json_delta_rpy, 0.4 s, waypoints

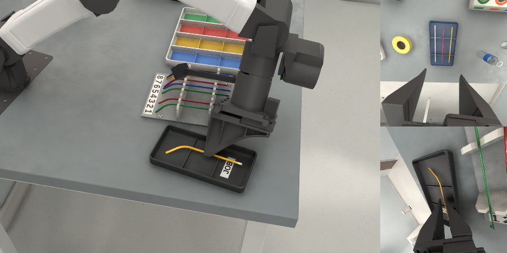R 489 -328 19, 0 -55 -83, 1 83 -55, 11. L 396 295 128, 0 2 -100, -3 100 2, 75. Camera 625 -797 618, -23 63 -74, 93 36 2

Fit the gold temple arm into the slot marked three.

{"right": {"position": {"x": -0.5, "y": -5.0, "z": 7.8}, "rotation": {"roll": -1.4, "pitch": 0.1, "yaw": 0.9}, "grip": 0.00}}
